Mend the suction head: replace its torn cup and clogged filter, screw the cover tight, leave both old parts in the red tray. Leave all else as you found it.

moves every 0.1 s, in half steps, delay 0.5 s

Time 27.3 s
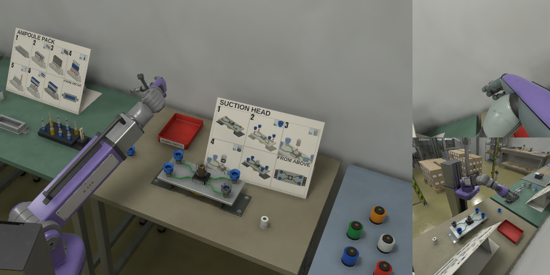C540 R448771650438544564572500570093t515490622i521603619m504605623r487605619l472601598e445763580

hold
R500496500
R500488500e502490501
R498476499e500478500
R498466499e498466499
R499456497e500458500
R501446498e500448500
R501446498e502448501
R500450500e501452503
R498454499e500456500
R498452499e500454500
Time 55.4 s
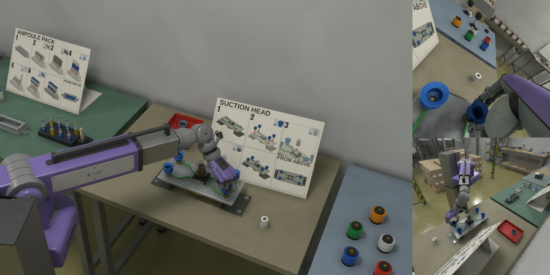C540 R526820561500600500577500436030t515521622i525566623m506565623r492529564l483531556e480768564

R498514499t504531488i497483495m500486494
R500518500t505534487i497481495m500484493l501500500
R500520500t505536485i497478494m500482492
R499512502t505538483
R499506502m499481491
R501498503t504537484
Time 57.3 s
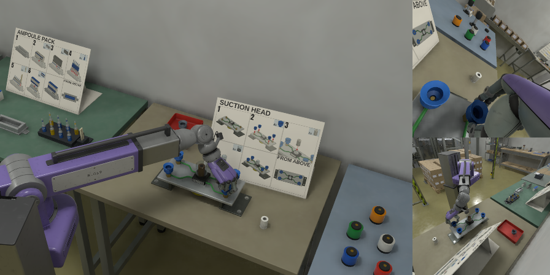C540 R526821561500600500577500436032t515520622i525568624m508567624r492529564l483531557e480769564

Ri499507500m499509500r499501507l500500506
Rt500499500l500501508
Rt500501500r500501503l500501506
Rr500501503l500501506
Rr500501503
Rr500501502
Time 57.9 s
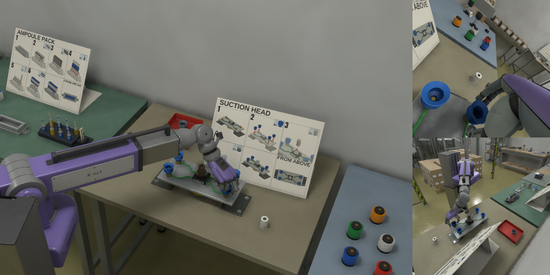C540 R526821562500600500577500436047t516515622i524576623m507577622r492529568l483531560e480769564

Rl500501502
hold
R498496499t500499500i500502500m500502500
R498478499
R497456501500502500500
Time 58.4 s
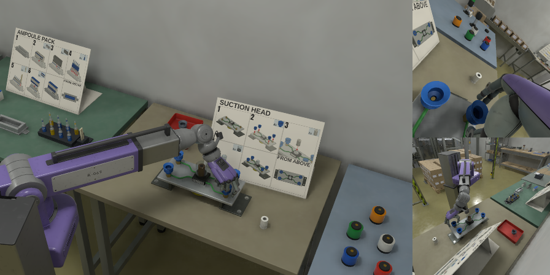C540 R526821561500600500577500436051t515514622i524580623m507581623r492531578l482532570e480769564

R494430506500508500500
R486416513500514500500
R477428522500526500500
R470452529500534500500
R468476533500538500500
R467492535499540502500
R466502534499542502500
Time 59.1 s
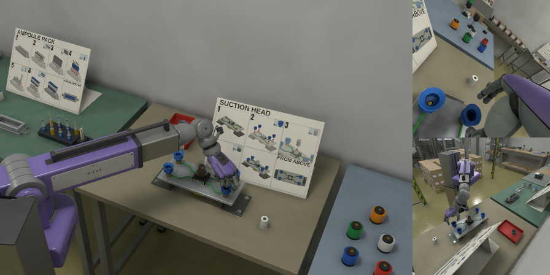C540 R526813562500600500576500435054t515514622i524582623m507582623r492532578l482532570e480762565

R466506534499540502500
R467508532500540500500
R466508534500540500500
R466510534499540502500
R466510534501540503500
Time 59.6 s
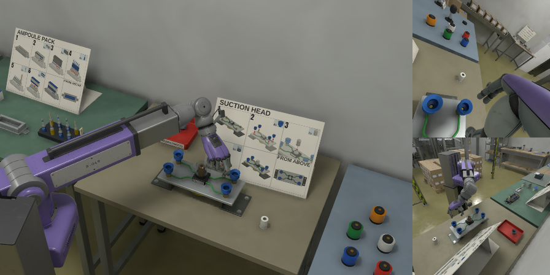C540 R519801569500600500554500416054t515514622i524582623m507582623r492532578l482532570e479753576

R468510533502540501500
R469514531500538500500
R476530523499528502500
R485546515501516503500
R493550505501508503500
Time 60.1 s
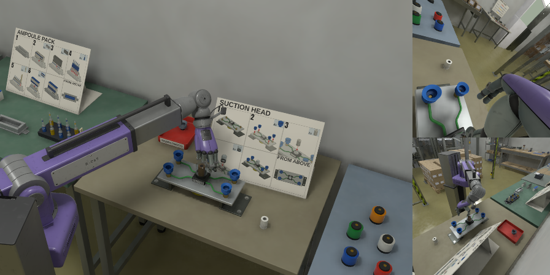C540 R510803577501600500521500402054t515514622i524582623m507582623r492532578l482532570e480754588

R497542501
R498526499
hold
hold
hold
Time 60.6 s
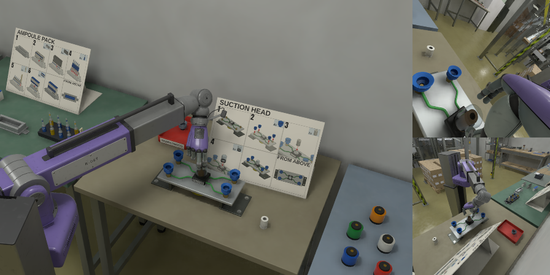C540 R504810584500600500494500400054t515514622i524582623m507582623r492532578l482532570e482760596

Rt500503500i500497500m500497500
Rt500505500i500496500m500495500
Ri500496500
Ri500495500m500495500
Ri500495500m500495500
Ri500495500m500495500
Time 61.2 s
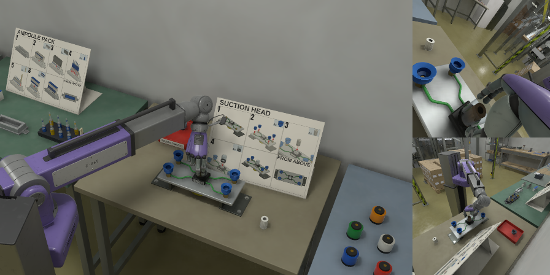C540 R503816584500600500492500400054t515514622i524582623m507582623r492532578l482532570e482765596

Rt500501500i500499500m499500500
Rt500503500m500501500
Rt500505499i499495499m500496499
Rt501516496i499488498m500490497r500499496l501500497
Rt502526492i498483497m499484496l502499496
Rt503529490i498482497m499484495r500499496
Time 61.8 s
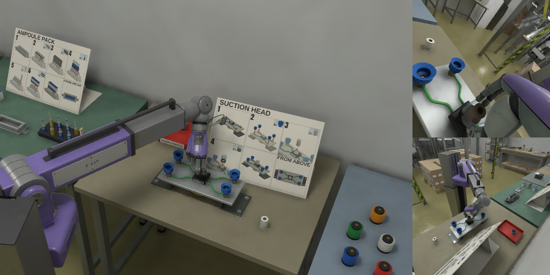C540 R503816584500600500492500400042t515518622i524575623m507575623r492532578l482532570e482765596

R500498500501476498500r500499496l502499496
R500498500501434498500t502521494i499486498m500489497r500499496l501499496
R500498500500402500500r500499496l501499496
R500498500500388500500t498524493i499483497m501488497r500499496l501499496
R502498501501386498500t497527491i499481496m501487496r500499496l501500497
R502498501501386498500t499528490m501486495r500499496l501500497
R500498500501386498500m500485495r500499496
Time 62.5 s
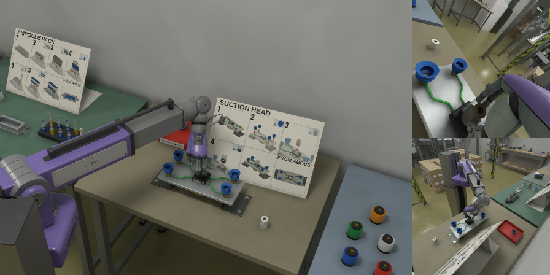C540 R503816584500600500504500400037t517521622i523574623m505573623r492530573l483531565e481765596

R497498501501386498500t504529490r500499496l500501498
R497498501501386498500
R497498501503386499500
R497498501503388499500r499501498
R498498499503388499500
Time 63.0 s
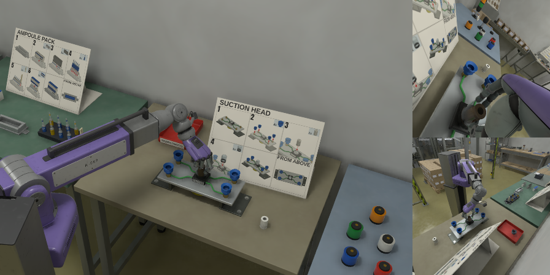C540 R504816584499600500585501447037t513521622i524573623m506573623r492529568l484530559e461765581

R496498498503388499500
R496498500502388501500
R497498501502388501500
R497498501502386501500
R496498498503386504500t506528491r500500498
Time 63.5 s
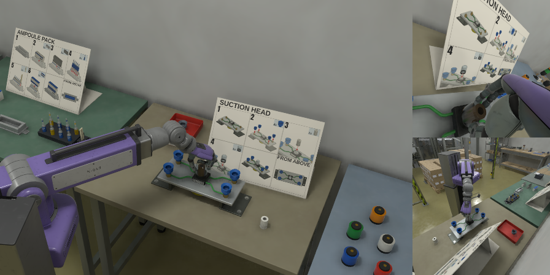C540 R504816584500600499590501543037t513521622i524573623m505573623r492528565l483531557e458764558

R496498498501386503500
R498498499501386503500
R496498498499388502500
R496498498499388502500
R496498498499388502500
